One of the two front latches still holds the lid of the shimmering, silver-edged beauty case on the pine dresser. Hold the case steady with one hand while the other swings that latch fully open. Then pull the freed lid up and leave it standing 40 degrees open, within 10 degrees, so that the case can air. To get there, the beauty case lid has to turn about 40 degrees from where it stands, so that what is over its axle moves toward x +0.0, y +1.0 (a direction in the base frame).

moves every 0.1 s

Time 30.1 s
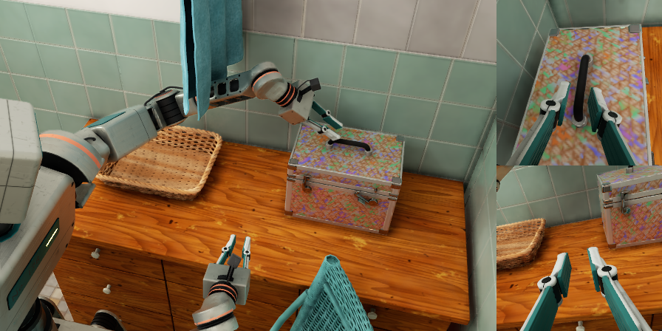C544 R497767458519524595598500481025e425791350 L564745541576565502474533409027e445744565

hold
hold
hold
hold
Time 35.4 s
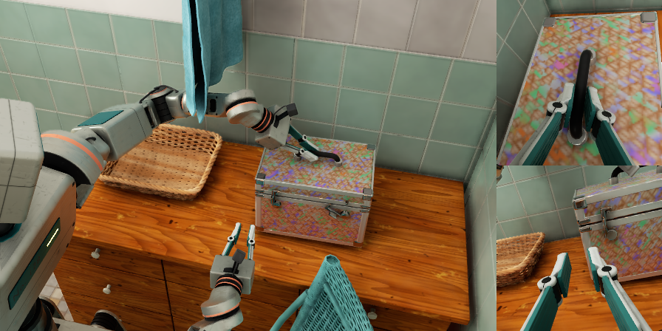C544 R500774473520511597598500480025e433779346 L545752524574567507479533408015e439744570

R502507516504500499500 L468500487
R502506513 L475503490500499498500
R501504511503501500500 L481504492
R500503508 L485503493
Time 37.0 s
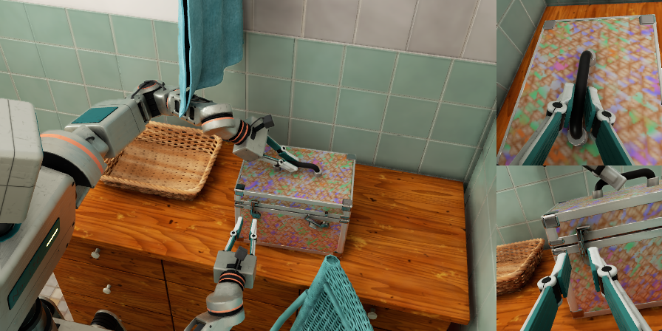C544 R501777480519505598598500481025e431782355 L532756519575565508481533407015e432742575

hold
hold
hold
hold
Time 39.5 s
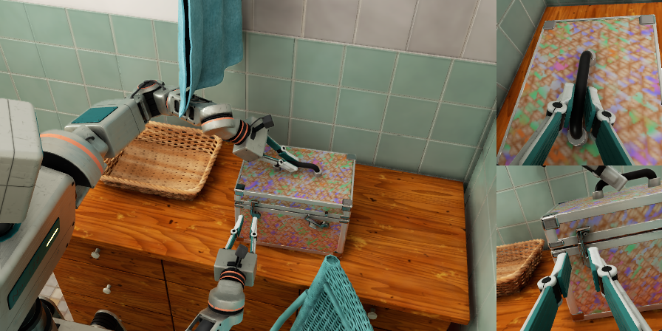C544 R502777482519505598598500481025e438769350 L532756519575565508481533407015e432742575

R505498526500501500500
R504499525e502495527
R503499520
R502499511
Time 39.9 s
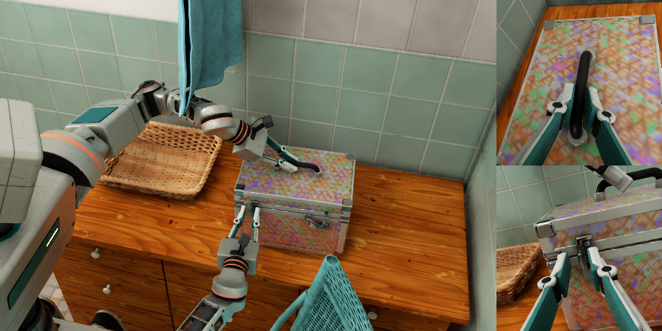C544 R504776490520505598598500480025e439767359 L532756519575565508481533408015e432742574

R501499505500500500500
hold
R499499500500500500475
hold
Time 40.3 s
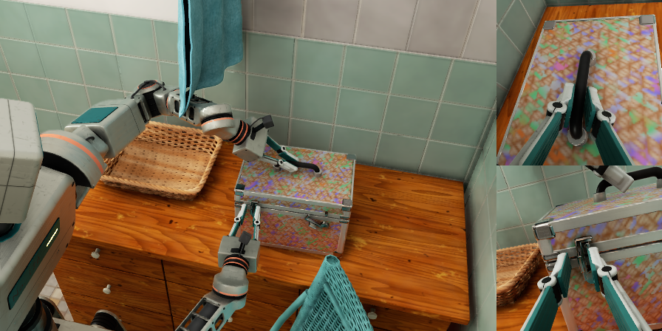C544 R504776491520505598598500480024e439767361 L532756519575565508481533408015e432742575

hold
hold
R498499500 L497501499
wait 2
R496499500500500498500 L498503499
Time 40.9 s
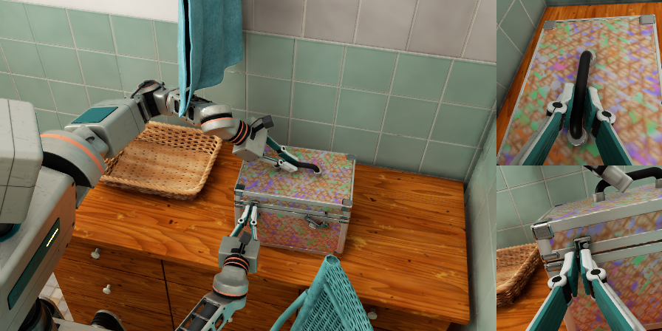C544 R504776491520505598598500480005e439767361 L532756519575565508481533408015e432742575

R493499501499499494500 L499505499
R491500501498499489500 L499506499
R490501501497498484500
R490502502496497479500 L499505499
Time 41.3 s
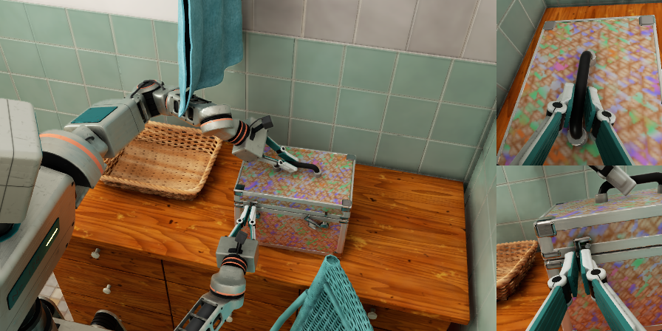C544 R503777491522506597597489479005e438768360 L532756519576565507481533408015e431742575

R492502501496497479500 L498503499500499501500
R493503501496497478500 L498502499
R494503501496497477500e498504500 L498501499
R494504501496497477500e498503500
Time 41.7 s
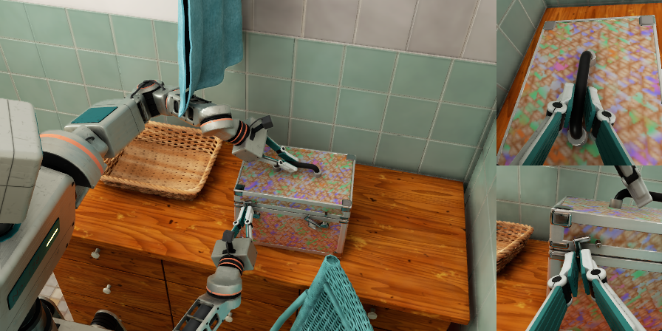C544 R501778492521506598591463482005e438770360 L532756519576565508481533408015e431742575

R495504501496497477500e498503501
R495504501496497478500e498504501
R496504501496497478500e498505501
R496505500496498478500e498505501
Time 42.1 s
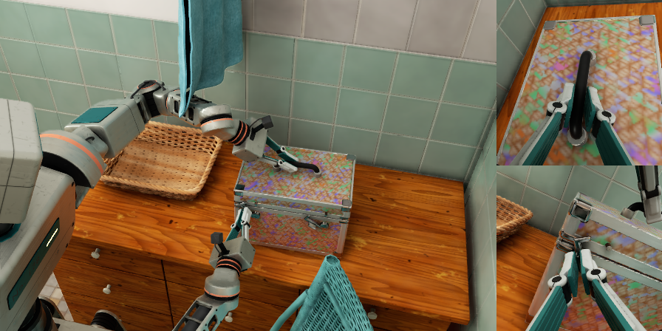C544 R500780492521506598578439487005e437771360 L532756519576565508481533408015e432742575

R497505500496497477500e497504502
R497505500496497478500e498502502
R498505500496497479500e499501502
R498504500496498482500e499501502
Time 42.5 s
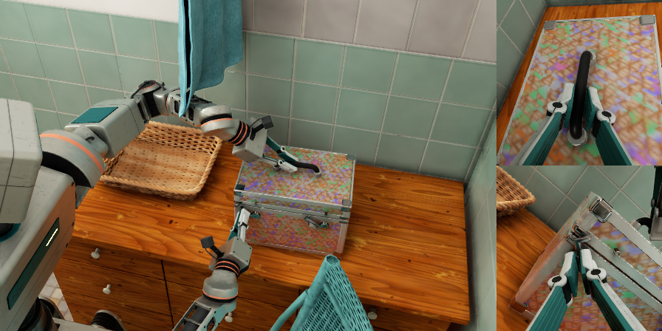C544 R499782492521505598559420491005e436772360 L532756519576565508481533408015e432742575

R499503500497498484500e499501502
R499502500498498489500
hold
hold
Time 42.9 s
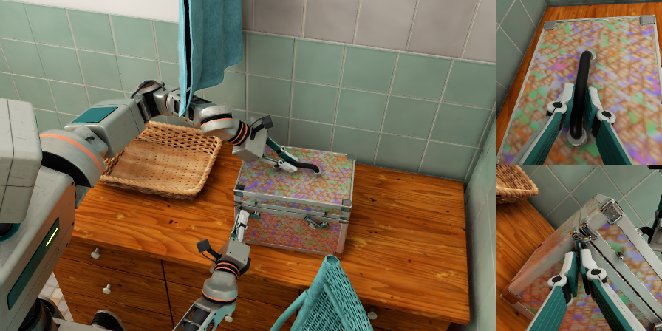C544 R499783492521505598549413494005e436773360 L532756519576565508481533408015e432742574

L498501500
hold
R499500500499499497516
hold
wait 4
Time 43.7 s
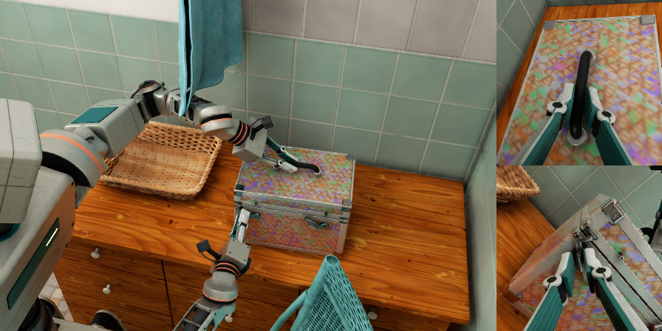C544 R499783492521505598548412494023e436773360 L532756519576565508481533408015e432742575

hold
R499499495
R497498488
R495497474499501502500 L500501501
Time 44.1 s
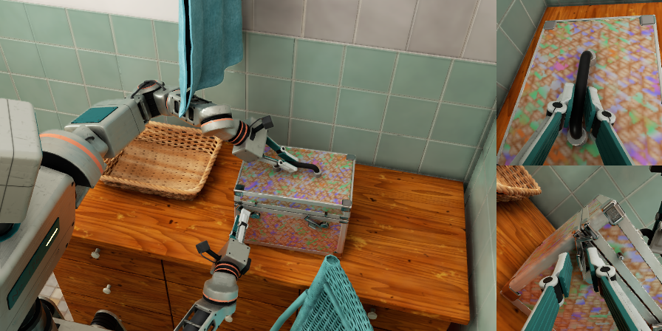C544 R498783491521505598547412495022e436773358 L532756519576565508481533408015e432742574

R493495461499502506503 L503501502
R491492452499504512500 L511501506500501500500
R491491450498506517505 L521501512
R491490451498508520500 L533501519500502500500
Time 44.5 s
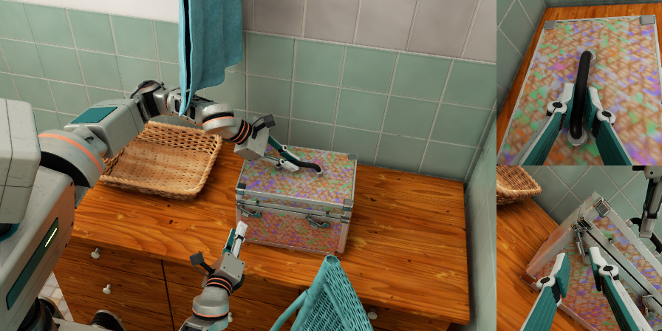C544 R495781476524509597556418494027e438767340 L535756520576565506480533408015e432742574

R491490451498508522500 L541502523
R491490451498508522500 L546502527501501500500
R492490453497508521500 L550502528
R494491460498507518500 L550502529501501500500
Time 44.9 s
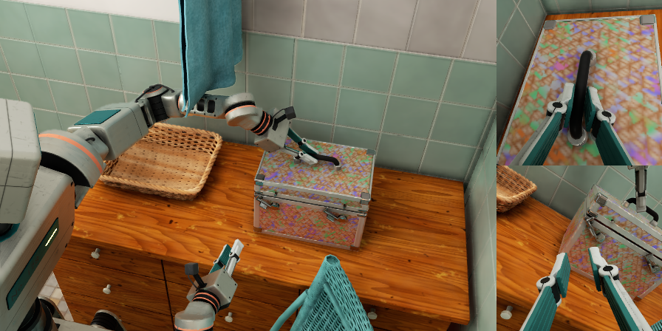C544 R492777459531519593575434488027e438748322 L549756527575566504476532408015e437745571

R495493470498505513503 L549502528
R497496482499503509500 L545502526501500499500
L540502523501500499500
L531502519
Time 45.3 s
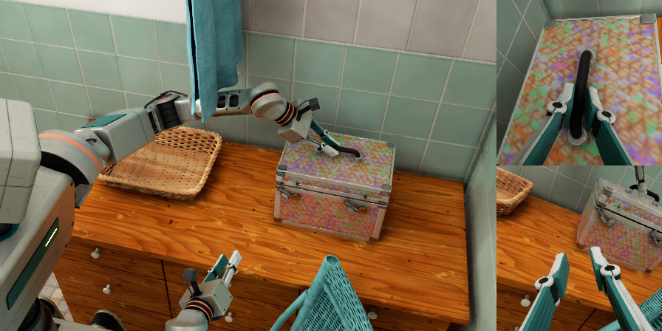C544 R490775450533524591582444485030e437738316 L565756536575566502474532409015e445747565

L522502514501500499500
L513502508
hold
hold
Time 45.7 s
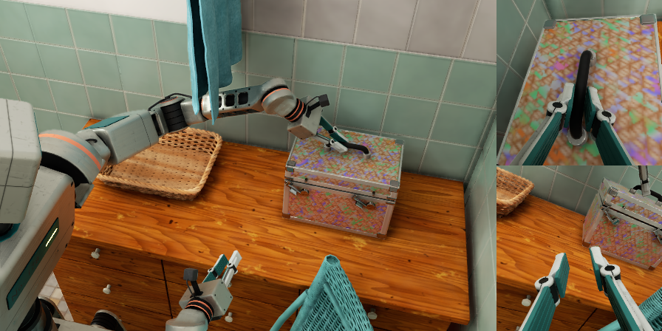C544 R490775451533524591582445485030e437738316 L570756539575566502474532409015e448748562

hold
hold
hold
R501501500
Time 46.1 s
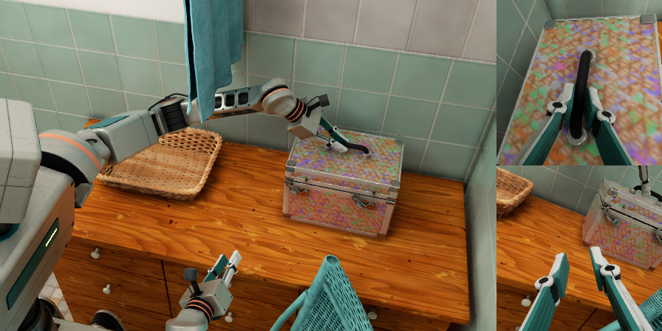C544 R490775451533524591582445485030e437738316 L570756539575566502474532409015e448748562

R502502500
hold
hold
hold
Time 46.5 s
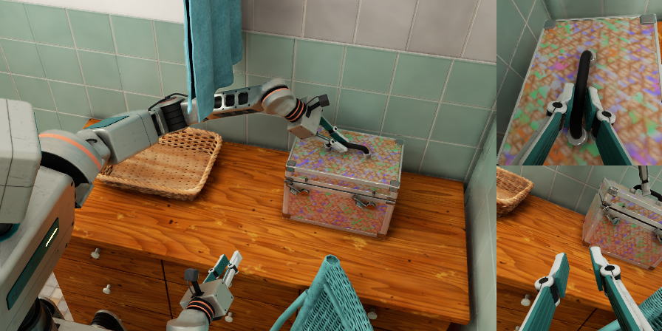C544 R491775451533524591582445485030e437738316 L570756539575566502474532409015e448748562

hold
hold
hold
hold
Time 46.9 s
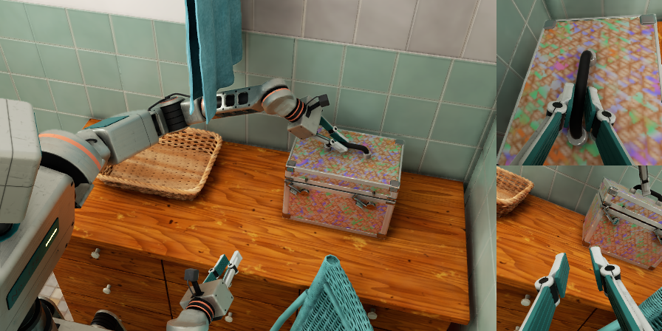C544 R491775451533524591582445485030e437738316 L570756539575566502474532409015e448748562

hold
hold
hold
hold
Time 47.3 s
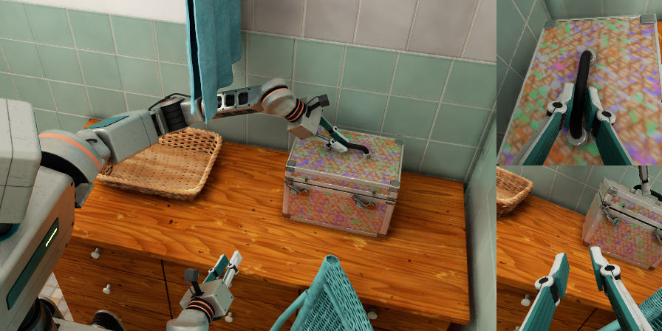C544 R491775451533524591582445485030e437738316 L570756539575566502474532409015e448748562

hold
hold
L502501503502499499506
L501498504
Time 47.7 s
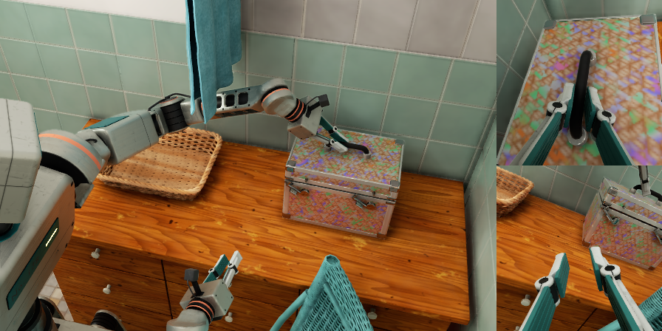C544 R491775451533524591582445485030e437738316 L570756539575566502474533409015e448748562

L502493508505499498500
L504487513507499498500
L505482518509499497500
L506480522511499497500
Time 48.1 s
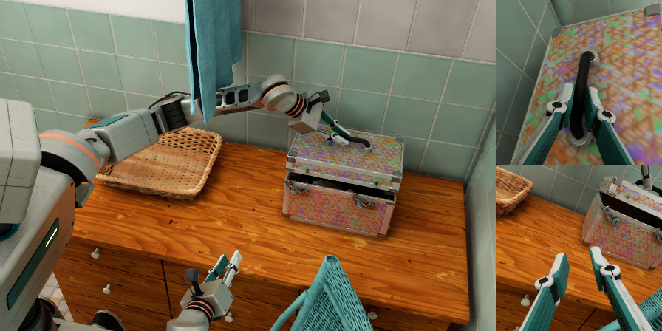C544 R491775450533524591582445485030e437738316 L571751542577564507475540412015e448746562

L507481524512499496500
L507482526511499496500
L507485525506500498500
L507488525499500500500e501491500
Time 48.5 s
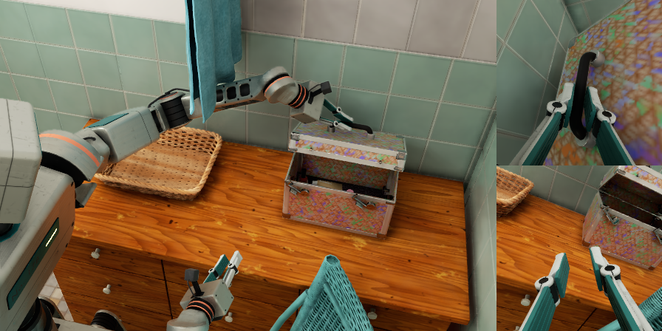C544 R491775451533524591582445485030e437738316 L573745550578561512476548416015e449743562

L506491523492500502500e503491498
L506493521489499503500e505491496
L505495517489499503500e505494495
L503497513492499502500e505496496
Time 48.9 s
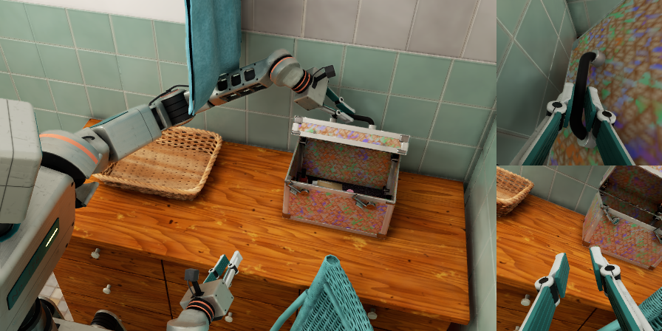C544 R491776451533524591582445485030e437738316 L575743557576565504474536410015e451740561

L502498508495499501500e503498497
hold
hold
hold
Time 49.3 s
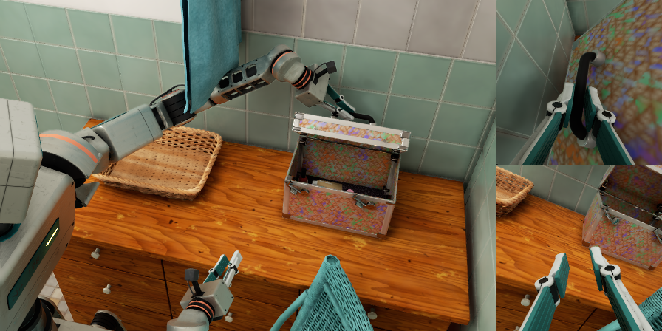C544 R491775451533524591582445485030e437738316 L576743558575566502474532409015e452739560

hold
hold
hold
hold
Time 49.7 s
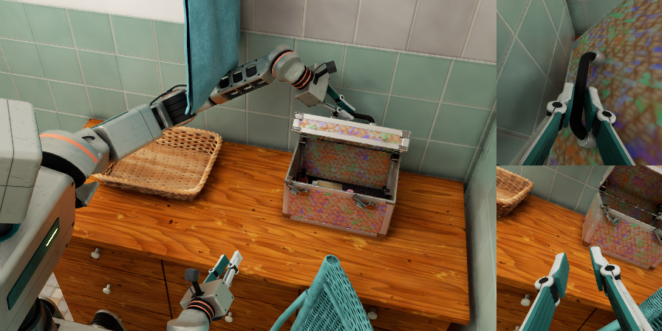C544 R491775451533524591582445485030e437738316 L576743558575566502474532409015e452739560

hold
hold
hold
hold
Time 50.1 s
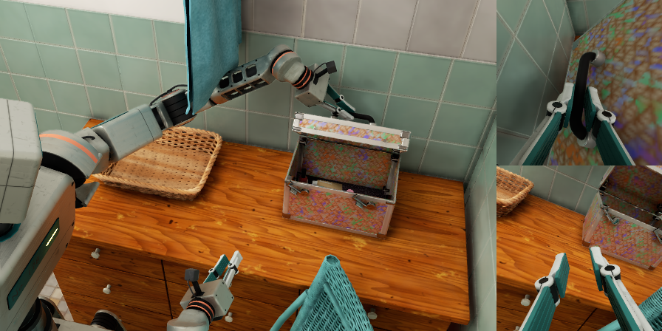C544 R491775451533524591582445485030e437738316 L576743558575566502474532409015e452739560

hold
hold
hold
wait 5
L498495500500500500500
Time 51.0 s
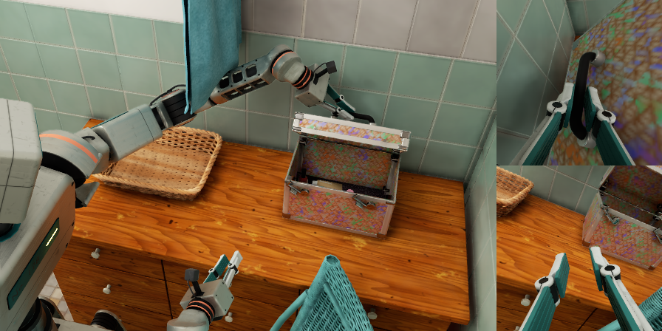C544 R491775451533524591582445485030e437738316 L576743558575566502474532409015e452739560

hold
hold
hold
L497494499500500500500
R499500500
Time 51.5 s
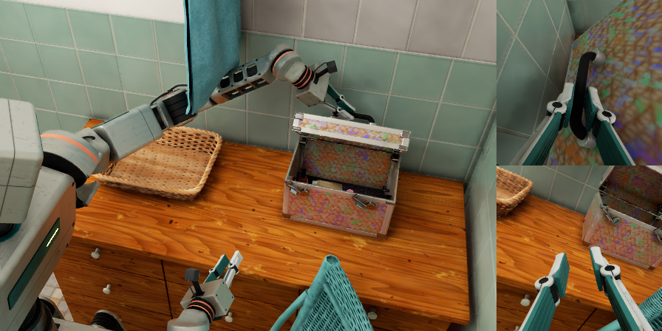C544 R491775451533524591582445485030e437738316 L576743558575567502474532409015e452739560

hold
hold
L499499500500500499510
L499499500500500499509
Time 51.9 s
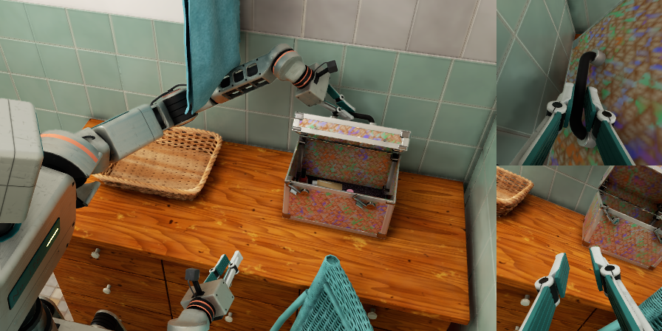C544 R491775451533524591582445485030e437738316 L576743558574567502474532409015e452739559

hold
hold
hold
L500501499
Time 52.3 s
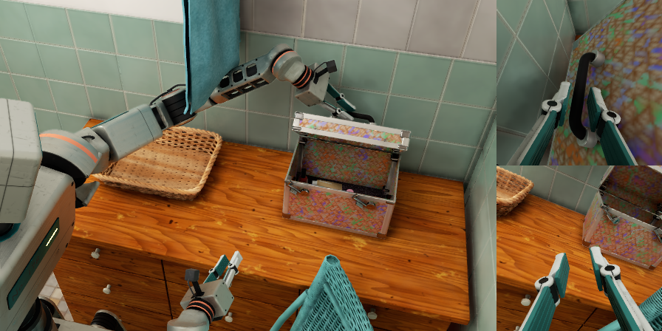C544 R491776451533524591582445485030e437738316 L576743558575566502474532409024e452739560

L499496498500500499500
L497488495
L494477491500500499507
L487464484
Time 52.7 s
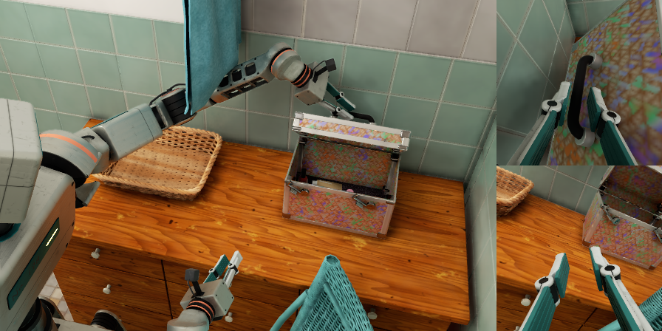C544 R491776451533524591582445485030e437738316 L575739556575566502474533409024e452738560

L480455478500501500517
L476455471
L474459464499502502507e499478501
L476471454e500483500
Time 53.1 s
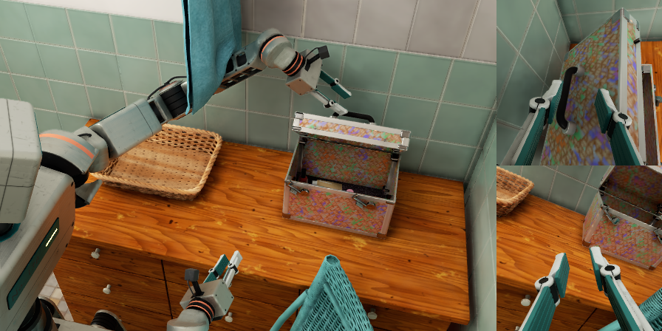C544 R491776451533524591582445485030e437738316 L567724547575566502473533409049e452732560

L478484448498502502500
L483503444498502502500
L487519444498502502500
L490533446
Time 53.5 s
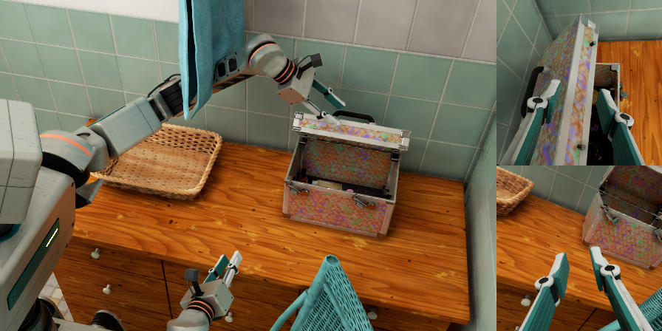C544 R491776451533524591582445485030e437738316 L560723528574567499471530409049e452730560

L492541449499502502500
L493547454
L493550458
L493553461499501501500
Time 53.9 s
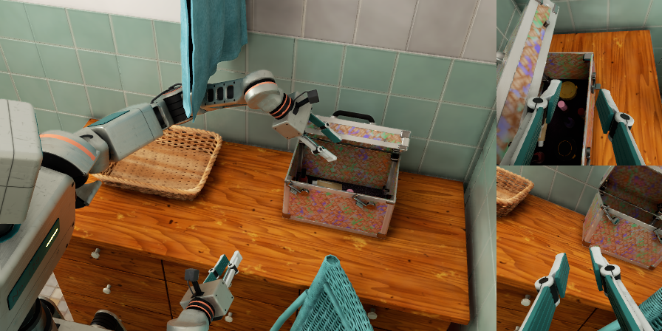C544 R491776451533524591582445485030e437738316 L557738512573568498470529409049e453737559

L493553464498501501500
L492555465
L492556467499502501500
L491557468
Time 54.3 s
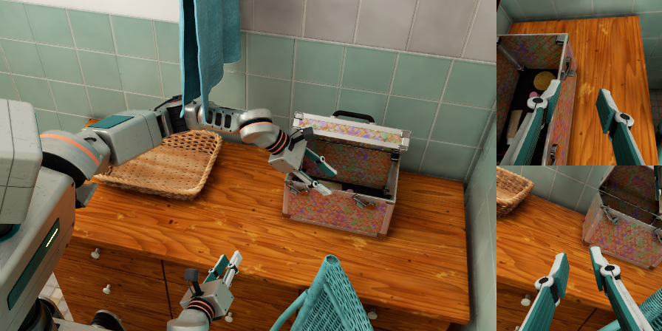C544 R491776451533524591582445485030e437738316 L555758499572569496468528409049e453745558

L491557470
L491556472
L492553474499501501500e499520494
L493543478e500510497
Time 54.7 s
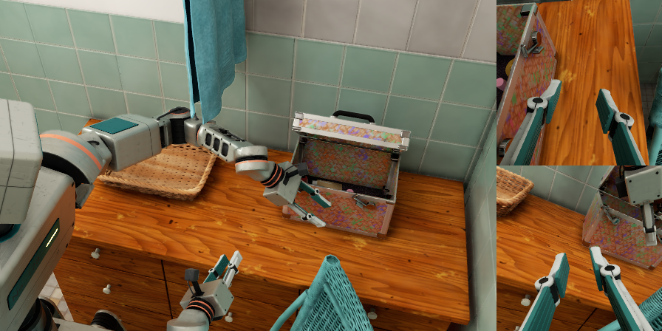C544 R491776451533524591582445485030e437738316 L551777489572569495467527410049e453754556

L494531485e500502499
L496518492e500498501
hold
hold
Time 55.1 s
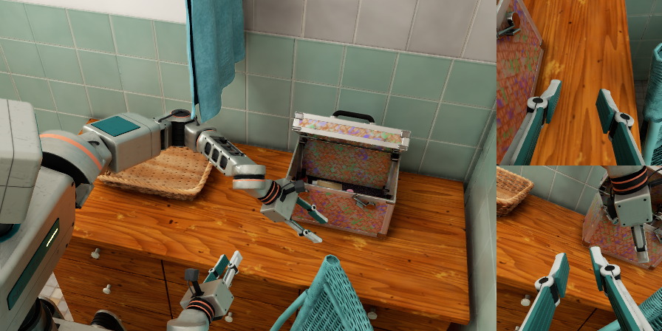C544 R491775451533524591582445485030e437738316 L550786485571570494467527410049e453754555

hold
hold
L500500500
hold
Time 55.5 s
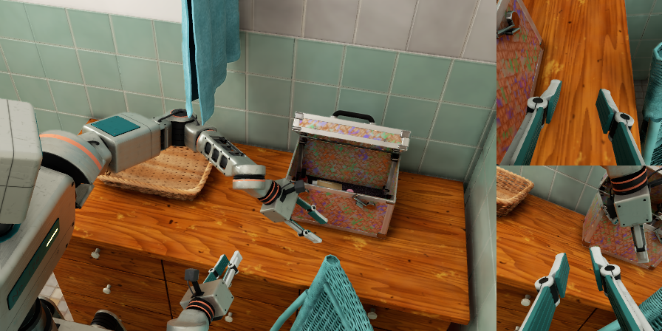C544 R491776451533524591582445485030e437738316 L550786485571570494467527410049e453754555

hold
hold
hold
hold
